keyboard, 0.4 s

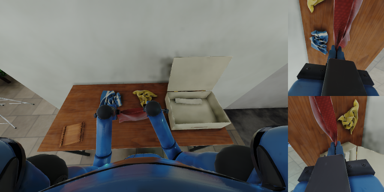R 40 604 333, -2 88 47, -4 -47 88, 7. L -201 638 324, -2 89 45, 3 45 -89, 8. Base. Camera 873, 0 80 60, 100 0 0

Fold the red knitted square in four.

R> a2 r6 w46 L> a2 f8 w46 k1 x3
